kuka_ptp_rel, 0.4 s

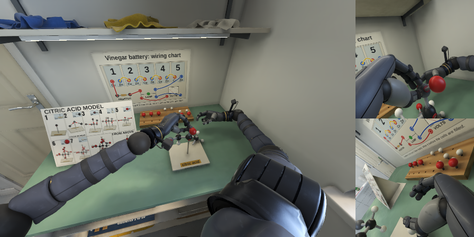R joints -6 56 26 60 133 -83 -3, 430 -532 129, 13 98 -15, 99 -14 -9, 41, tips 15 19 124, 24 74 125, 7 76 126, -10 40 65, -21 39 59. L joints 73 -5 -87 91 34 -17 63, 380 -346 226, -15 -73 -67, -40 66 -63, 4, tips 15 -37 125, 23 -56 125, 7 -57 125, -10 -41 66, -22 -39 60. Torso joints 709. Base. Head -42 38. Camera 114 -58 582, 58 -52 -62, -67 -74 0

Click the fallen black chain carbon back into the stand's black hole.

R: PTP_REL {A1 -19.62, A2 8.17, A3 8.91, A4 17.22, A5 -12.54, A6 10.98, A7 18.68}
R: GRIP(43.9)
L: GRIP(4.6)
